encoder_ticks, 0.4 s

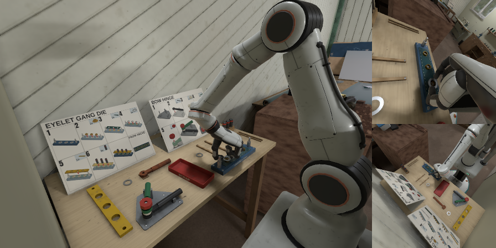R joints 7 21 118 -58 79 120, 457 -178 36, 0 -2 -100, -61 -79 2, 16, tips 24 40 155, 25 91 157, 9 63 94, -14 59 84, -31 57 76. Torso joints 510. Base. Camera 52 484 546, 66 -64 -39, -71 -71 -2
2125,2287,3385,1391,2952,3410,16,24,40,155,25,91,157,9,63,94,-14,59,84,-31,57,76,510,0,0,2048

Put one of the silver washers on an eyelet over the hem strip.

2127,2300,3388,1393,2936,3424,1,24,43,154,26,87,155,9,63,94,-14,59,83,-30,57,76,510,0,0,2048
